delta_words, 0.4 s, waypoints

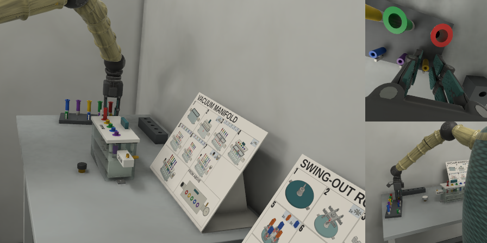R -252 535 1830, -1 100 0, 98 1 19, 26. Camera 576, 3 28 96, 99 -10 0

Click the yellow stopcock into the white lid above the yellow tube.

R left 1 up 1 away 1 close 24
